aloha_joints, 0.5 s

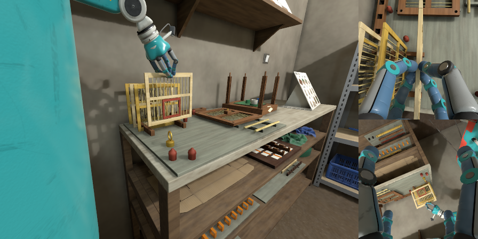R joints 78 80 -46 112 137 -81 -61, 367 -203 296, -15 62 -77, -39 68 62, 126, tips 0 -73 123, 72 0 123, 0 72 123, -72 0 123. L joints 59 125 -59 121 -86 45 -19, 415 539 233, 61 11 -79, 61 -69 38, 6, tips 0 9 122, 10 0 122, 0 -10 123, -9 0 123. Torso joints 377. Base. Head 55 16. Camera 130 77 215, 55 79 -28, 82 -57 0
[1.033, 2.182, -1.034, 2.105, -1.496, 0.792, -0.327, 0.05, 0.000, 0.009, 0.122, 0.010, 0.000, 0.122, 0.000, -0.010, 0.123, -0.009, 0.000, 0.123, 1.363, 1.399, -0.809, 1.955, 2.390, -1.406, -1.060, 1.00, 0.000, -0.073, 0.123, 0.072, 0.000, 0.123, 0.000, 0.072, 0.123, -0.072, 0.000, 0.123, 0.377, 0.000, 0.000, 0.000, 0.960, 0.281]

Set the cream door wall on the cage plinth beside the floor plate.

[1.146, 1.790, -0.777, 1.956, -1.674, 1.246, -0.130, 0.00, 0.000, -0.005, 0.114, -0.009, 0.000, 0.110, 0.000, 0.012, 0.109, 0.012, 0.000, 0.108, 1.363, 1.400, -0.809, 1.955, 2.390, -1.407, -1.060, 1.00, 0.000, -0.073, 0.123, 0.072, 0.000, 0.123, 0.000, 0.072, 0.123, -0.072, 0.000, 0.123, 0.377, 0.000, 0.000, 0.000, 0.960, 0.281]
